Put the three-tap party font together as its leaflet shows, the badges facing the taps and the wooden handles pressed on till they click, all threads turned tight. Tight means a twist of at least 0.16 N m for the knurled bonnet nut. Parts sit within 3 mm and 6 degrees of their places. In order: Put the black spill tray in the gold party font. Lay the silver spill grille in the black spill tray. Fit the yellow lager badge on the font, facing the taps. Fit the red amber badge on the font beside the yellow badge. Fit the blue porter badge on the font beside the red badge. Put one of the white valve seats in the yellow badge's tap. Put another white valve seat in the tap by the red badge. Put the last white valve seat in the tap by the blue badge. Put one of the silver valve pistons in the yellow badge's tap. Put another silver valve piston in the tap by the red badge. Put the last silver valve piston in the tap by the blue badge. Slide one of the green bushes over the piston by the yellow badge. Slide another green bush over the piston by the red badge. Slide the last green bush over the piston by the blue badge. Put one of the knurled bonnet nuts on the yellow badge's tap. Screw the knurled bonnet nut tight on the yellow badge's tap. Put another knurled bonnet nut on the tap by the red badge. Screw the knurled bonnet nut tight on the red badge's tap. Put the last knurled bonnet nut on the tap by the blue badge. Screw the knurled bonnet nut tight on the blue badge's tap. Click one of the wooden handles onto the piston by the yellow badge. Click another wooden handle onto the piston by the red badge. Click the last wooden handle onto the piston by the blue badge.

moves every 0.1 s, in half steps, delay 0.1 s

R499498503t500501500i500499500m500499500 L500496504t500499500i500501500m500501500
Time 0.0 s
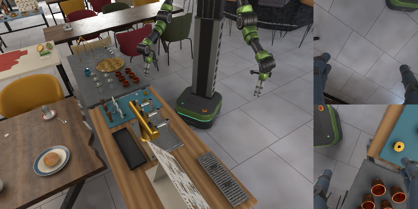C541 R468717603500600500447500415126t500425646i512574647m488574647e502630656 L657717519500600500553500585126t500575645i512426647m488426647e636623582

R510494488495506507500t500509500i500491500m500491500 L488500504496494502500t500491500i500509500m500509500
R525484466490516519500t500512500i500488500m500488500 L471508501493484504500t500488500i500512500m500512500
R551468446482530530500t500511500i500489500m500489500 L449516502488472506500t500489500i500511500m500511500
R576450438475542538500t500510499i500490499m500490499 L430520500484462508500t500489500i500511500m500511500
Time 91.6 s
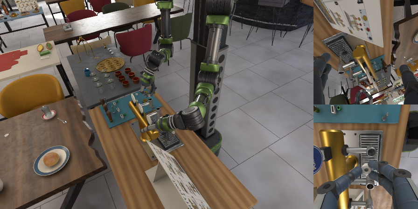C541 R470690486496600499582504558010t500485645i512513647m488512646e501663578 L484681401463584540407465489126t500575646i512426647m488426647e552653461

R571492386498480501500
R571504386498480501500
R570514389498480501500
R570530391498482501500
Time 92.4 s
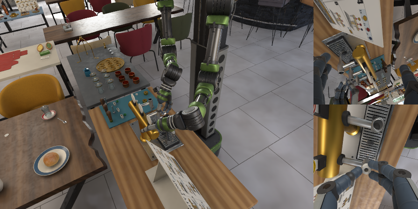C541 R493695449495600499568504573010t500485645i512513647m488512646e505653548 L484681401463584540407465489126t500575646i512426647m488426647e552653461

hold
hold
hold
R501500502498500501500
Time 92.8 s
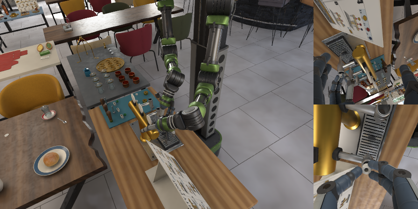C541 R495700445495600498567505574010t500485645i512513647m488512646e506652546 L484681402463584540407465489126t500575646i512426647m488426647e552653462

hold
hold
hold
R501500506
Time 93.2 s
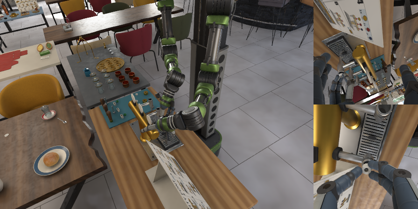C541 R495700445495600498567505574010t500485645i512513647m488512646e506652546 L484681401463584540407465489126t500575646i512426647m488426647e552653461

R502504508
R502506508
R501508506
R500506504
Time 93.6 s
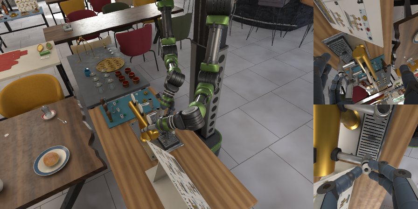C541 R495701446495600497567505574010t500485645i512513647m488512646e506652547 L484681402463584540407465489126t500575646i512426647m488426647e552653461

R501506502
hold
hold
hold
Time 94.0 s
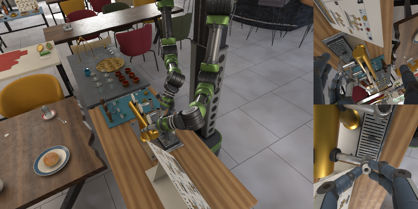C541 R495702446495600498567505574010t500485645i512513647m488512646e506652547 L484681401463584540407465489126t500575646i512426647m488426647e552653461

Ri500497499m500499500
Rt500501500i500499500
Rt500499500i500501500m500501500
Rt500498500i500503500m500502500
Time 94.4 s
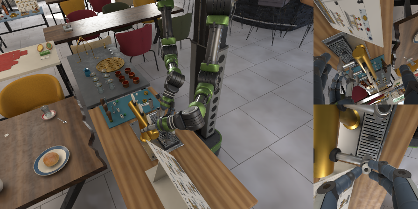C541 R495702446495600498567505574011t500484646i512513647m488512646e506652547 L484681402463584540407465489126t500575646i512426647m488426647e552653461

Rt500497500i500504500m500504500
Rt500497500i500505500m500505500
Ri500504500m500505500
Rm500503500
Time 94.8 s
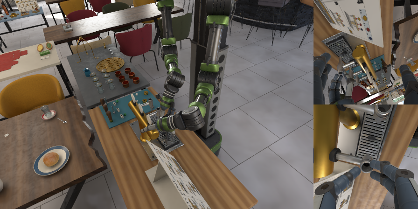C541 R495702446495600498567505574018t500481646i512517647m488516646e506652547 L484681401463584540407465489126t500575646i512426647m488426647e552653461

hold
hold
R497478511500502500500
R489460522500506500500
R472448551499514498500
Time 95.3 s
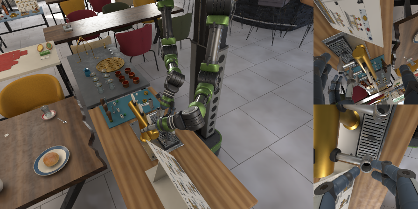C541 R495701446495600498568505574021t500480646i512519647m488518646e506652547 L484681401463584540407465489126t500575646i512426647m488426647e552653461

R454450580499520498500
R442460605499524498500
R434474616502526499500
R434486620502528499500
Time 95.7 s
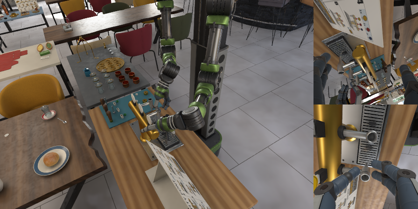C541 R489694457495600497574505567021t500480646i512519647m488518646e504656555 L484681401463584540407465489126t500575646i512426647m488426647e552653461

R432494621502528499500
R432502621501528497500
R432506621501526497500
R432512621502526499500
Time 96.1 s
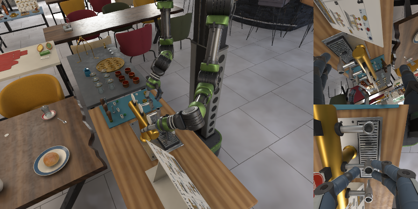C541 R476692479496600498585504553021t500480646i512519647m488518646e502661570 L484681401463584540407465489126t500575646i512426647m488426647e552653461

R434516620502526499500
R434522620502528499500
R435526618502528499500
R435532618502528499500
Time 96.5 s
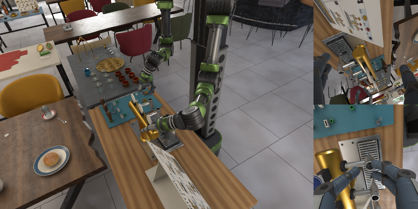C541 R465695499498600499592503539021t500480646i512519647m488518646e502664585 L484681402463584540407465489126t500575646i512426647m488426647e552653461

R436536615500526500500
R438542614500526500500
R438548614500526500500
R440556610502528499500
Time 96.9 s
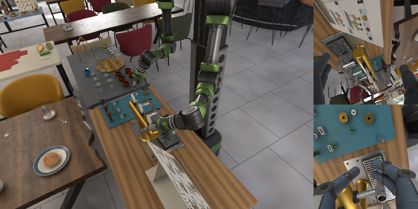C541 R455701516498600499597502526021t500480646i512519647m488518646e506664598 L484681401463584540407465489126t500575646i512426647m488426647e552653461

R441562608502528499500
R445572601502526499500
R446580596500526500500
R453592588500526500500
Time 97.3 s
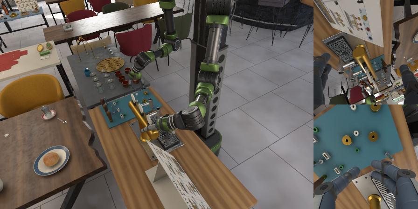C541 R445711534500600500599500510021t500480646i512519647m488518646e513663605 L484681402463584540407465489126t500575646i512426647m488426647e552653461

R458602579500526500500
R466612565500526500500
R472616551501524502500
R483604532501516502500
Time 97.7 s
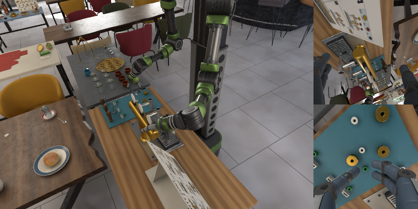C541 R437730548501600499600499493021t500480646i512519647m488518646e517662605 L484681402463584540407465489126t500575646i512426647m488426647e552653461

R490584519
R496552509
R500526504
hold
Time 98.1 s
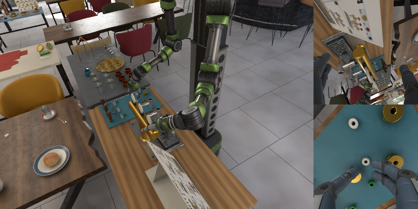C541 R435743551500600500599500488021t500480646i512519647m488518646e516663603 L484681402463584540407465489126t500575646i512426647m488426647e552653461

hold
hold
hold
R499510503
R496522502
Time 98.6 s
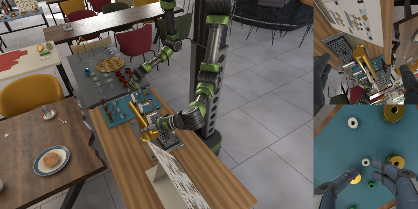C541 R435744551500600500599500488021t500480646i512519647m488518646e516663603 L484681402463584540407465489126t500575646i512426647m488426647e552653461

R496536502499502498500
R498542501
R501538502
R501526502500500500500
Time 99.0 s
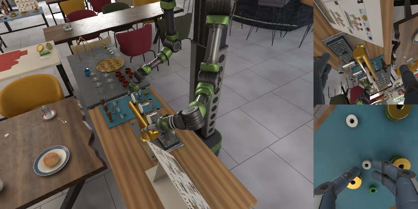C541 R434749551501600500599499487021t500480646i512519647m488518646e514663601 L484681402463584540407465489126t500575646i512426647m488426647e552653461

R501514502
hold
hold
hold
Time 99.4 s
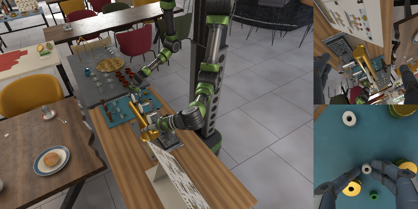C541 R434752551501600500599499487021t500480646i512519647m488518646e513663600 L484681402463584540407465489126t500575646i512426647m488426647e552653461

Rt500506500i500495500m500496500
hold
Ri500495500m500496500
Rt500506499i500495500m500496500
Rt500502499i500499499m500496500
